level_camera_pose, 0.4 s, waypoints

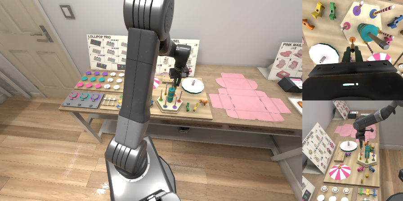R 168 534 582, 1 100 0, -99 1 -13, 13. Camera 685, 0 77 64, 100 0 0
R542634396501600500401501487013

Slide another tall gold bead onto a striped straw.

R542646395501600500401501487010
